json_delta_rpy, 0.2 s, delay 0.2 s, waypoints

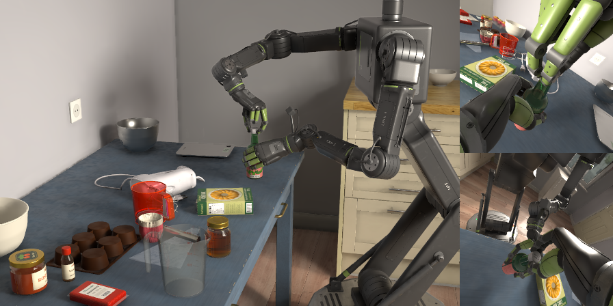R 454 -18 204, -2 1 -100, -85 53 2, 19, tips 15 28 124, 23 62 126, 6 63 126, -10 43 56, -22 42 51. L 467 -33 107, 53 -68 -50, -79 -62 0, 32, tips 16 -19 124, 22 -63 125, 4 -69 125, -13 -74 121, -27 -70 109. Camera 588 2037 753, -2 -96 -29, -100 3 -1

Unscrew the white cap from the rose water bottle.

{"right": {"position": {"x": 1.5, "y": 1.3, "z": -0.6}, "rotation": {"roll": -0.2, "pitch": -0.3, "yaw": 24.6}, "grip": 0.05, "thumb": {"thumb_x": 2.1, "thumb_y": 20.3, "thumb_z": -7.2}, "index": {"index_x": -1.8, "index_y": -10.8, "index_z": -3.8}, "middle": {"middle_x": -0.4, "middle_y": -10.3, "middle_z": -4.8}, "ring": {"ring_x": 0.3, "ring_y": -0.6, "ring_z": 0.3}, "little": {"little_x": 0.4, "little_y": 0.0, "little_z": -0.1}}, "left": {"position": {"x": 0.1, "y": 0.2, "z": 1.9}, "rotation": {"roll": 0.6, "pitch": -0.3, "yaw": 0.0}, "grip": 0.19, "thumb": {"thumb_x": 2.0, "thumb_y": -41.1, "thumb_z": -14.1}, "index": {"index_x": -1.4, "index_y": 19.7, "index_z": -7.1}, "middle": {"middle_x": 0.4, "middle_y": 12.8, "middle_z": -4.1}, "ring": {"ring_x": 0.6, "ring_y": 6.4, "ring_z": -1.6}, "little": {"little_x": 2.0, "little_y": 3.7, "little_z": -0.4}}}
